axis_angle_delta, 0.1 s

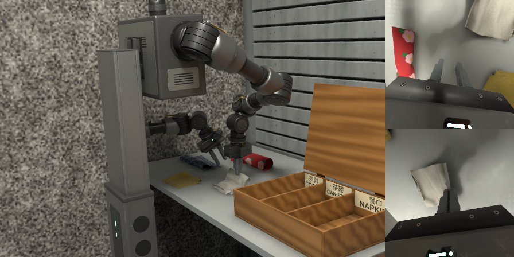R 371 6 63, 0 4 -100, 100 1 0, 3. L 380 154 81, 40 -15 -90, -91 -1 -41, 30. Base. Camera -636 -1492 639, 46 86 -21, 87 -48 -6

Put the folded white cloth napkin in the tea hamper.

right position: -0.2 -0.1 1.1; gripper: 0.0
left position: 0.0 0.0 0.0
base: 0.0 0.0 0.0
